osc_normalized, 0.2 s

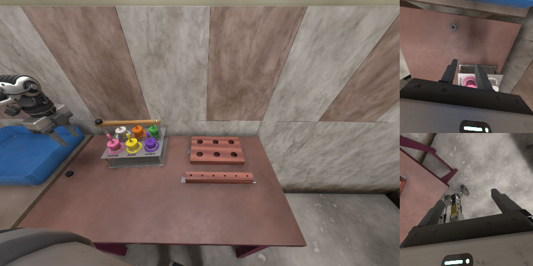R 270 -400 1053, 0 0 -100, -34 -94 0, 110. L 328 614 974, 0 0 -100, 99 16 0, 42. Base. Camera 120 23 1341, 70 21 -68, 28 -96 0

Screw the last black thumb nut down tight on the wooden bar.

[0.000, 0.000, 0.000, 0.000, 0.000, 0.000, -1.00, -0.124, 0.086, -0.200, -0.002, 0.001, 0.227, 0.24, 0.000, 0.000, 0.000]
